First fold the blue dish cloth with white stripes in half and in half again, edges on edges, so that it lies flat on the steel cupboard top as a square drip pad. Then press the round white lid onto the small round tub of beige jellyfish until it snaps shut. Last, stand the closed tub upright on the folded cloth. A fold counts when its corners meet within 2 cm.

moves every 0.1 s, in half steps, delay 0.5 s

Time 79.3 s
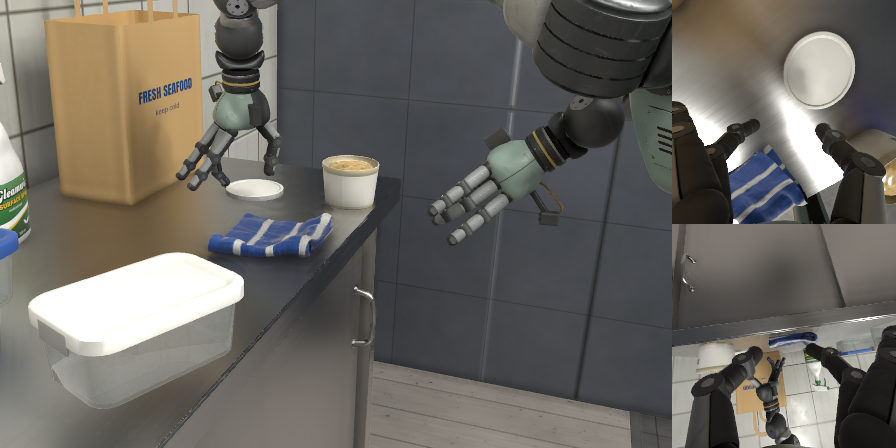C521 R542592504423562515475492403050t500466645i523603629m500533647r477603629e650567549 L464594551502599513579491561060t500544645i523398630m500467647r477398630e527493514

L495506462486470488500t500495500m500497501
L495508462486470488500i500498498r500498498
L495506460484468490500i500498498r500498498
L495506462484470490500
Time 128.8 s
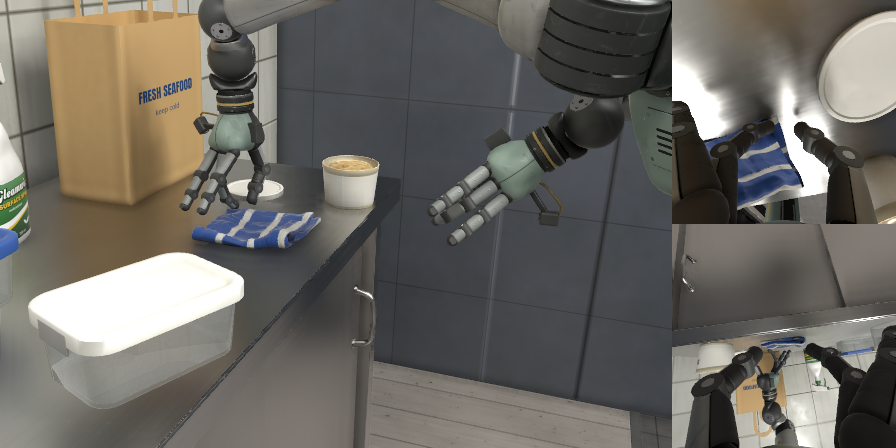C521 R542592504423562515475492403050t500466645i523603629m500533647r477603629e650568549 L464604549507600498565497576022t500520645i523398630m500481646r477398629e522505515

hold
L501504502
L503504503
hold
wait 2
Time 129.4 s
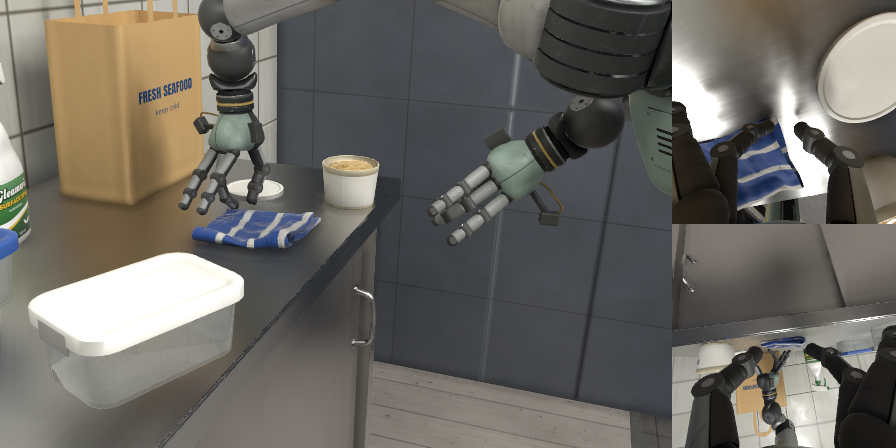C521 R542592504423562515475492403050t500466645i523603629m500533647r477603629e650568549 L464604549507600498565497576022t500520645i523398629m500481646r477397629e522505515

L502484507500502500500
L505466512500506500500m500500501
L506460516500512500500
L506462516502516500500
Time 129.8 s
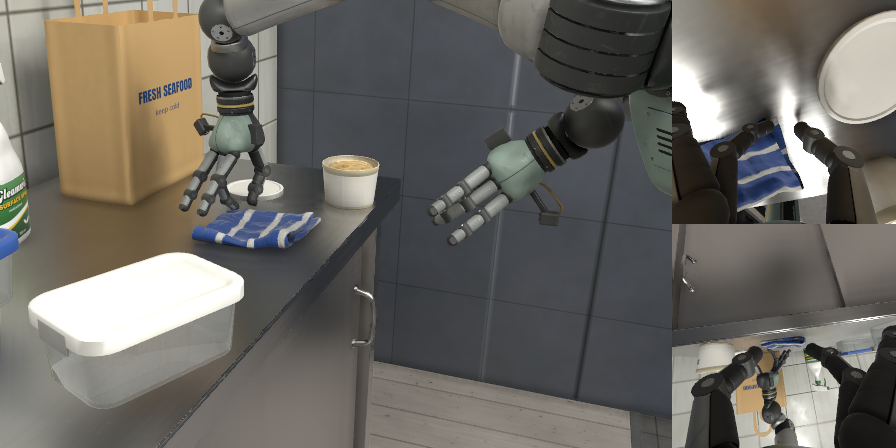C521 R542592504423562515475492403050t500466645i523603629m500533647r477603629e650568549 L464605549507600498565497576022t500520645i523398629m500481646r477397629e522506515

L504478509500512500500
hold
hold
L501502502
